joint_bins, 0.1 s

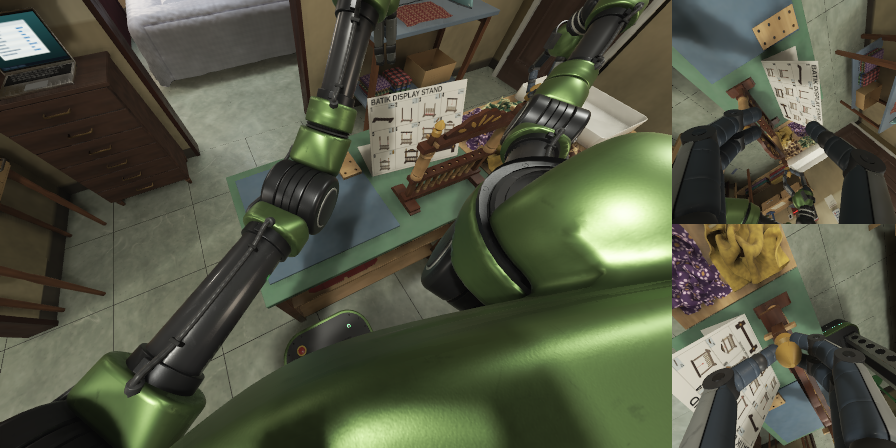R joints 62 77 43 21 -94 146, 440 -851 370, -12 6 -99, -92 37 14, 9, tips 0 -12 144, 12 15 147, -12 13 146. L joints -52 75 66 -10 -79 -160, 567 -385 522, 20 -36 -91, 80 -48 37, 48, tips 0 33 146, 12 -32 147, -12 -32 146. Torso joints 576. Base. Head -26 61. Camera 93 -34 763, 43 -21 -88, -43 -90 0

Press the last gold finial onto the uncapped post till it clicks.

128 127 129 128 128 128 0 128 128 128 128 128 128 128 128 128 128 128 128 128 128 128 97 128 128 128 128 128 128 128 128 128 128 128 128 128 128 128
